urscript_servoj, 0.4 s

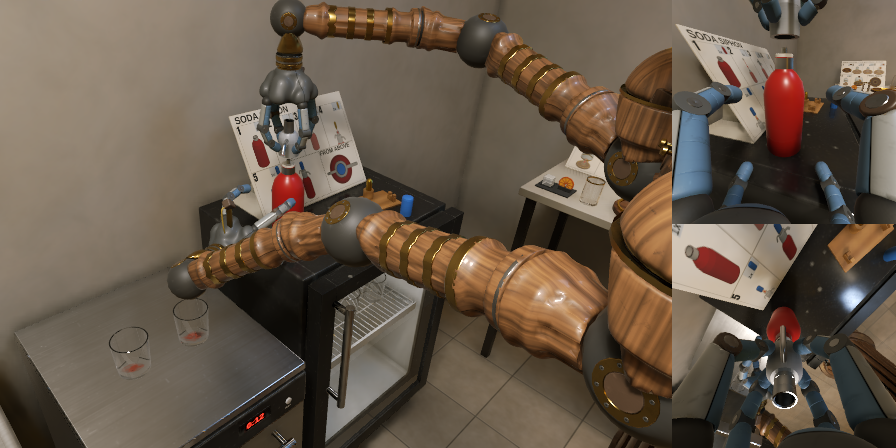R joints 43 103 -93 73 103 -91 -123, 813 -341 262, 0 0 -100, -89 45 0, 44, tips 0 -31 178, 31 0 178, 0 33 178, -32 0 178. L joints -34 79 128 45 -26 -97 10, 814 -246 91, 0 -100 0, -71 0 71, 157, tips 0 89 179, 88 0 179, 0 -88 179, -88 0 179. Torso joints 332. Base. Camera 214 626 724, 37 -77 -52, -89 -46 6
servoj([0.7472, 1.8017, -1.6181, 1.2712, 1.7978, -1.5957, -2.1498]) # right
rq_move(197) # right
set_thumb([0.000, -0.031, 0.178]) # right
set_index([0.031, 0.000, 0.178]) # right
set_middle([0.000, 0.033, 0.178]) # right
set_ring([-0.032, 0.000, 0.178]) # right
servoj([-0.5966, 1.3782, 2.2386, 0.7937, -0.4451, -1.6929, 0.1690]) # left
rq_move(50) # left
set_thumb([0.000, 0.089, 0.179]) # left
set_index([0.088, 0.000, 0.179]) # left
set_middle([0.000, -0.088, 0.179]) # left
set_ring([-0.088, 0.000, 0.179]) # left
set_torso([0.332])
set_base([0.000, 0.000, 0.0000])

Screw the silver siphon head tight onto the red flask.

servoj([0.7478, 1.8019, -1.6179, 1.2721, 1.7978, -1.5953, -2.1487]) # right
rq_move(217) # right
set_thumb([0.000, -0.018, 0.172]) # right
set_index([0.011, 0.001, 0.168]) # right
set_middle([0.000, 0.013, 0.169]) # right
set_ring([-0.012, 0.000, 0.169]) # right
servoj([-0.6192, 1.3370, 2.1777, 0.6877, -0.3614, -1.6056, 0.2175]) # left
set_thumb([0.000, 0.089, 0.178]) # left
set_base([0.000, 0.000, -0.0003])
